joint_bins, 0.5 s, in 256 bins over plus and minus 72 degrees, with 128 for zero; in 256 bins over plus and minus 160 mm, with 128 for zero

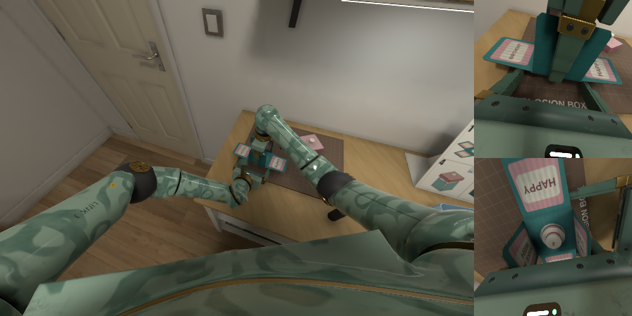R joints 40 12 -33 77 73 -128 19, 502 -162 854, -2 0 -100, -82 57 1, 84. L joints 63 -4 -124 72 -5 -61 -47, 468 -138 827, 75 -51 -42, -57 -82 0, 110. Torso joints 390. Base. Camera 120 -10 1415, 56 -8 -83, -14 -99 0

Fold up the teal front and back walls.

127 128 125 120 119 142 118 189 130 125 129 124 130 132 126 255 128 128 128 128
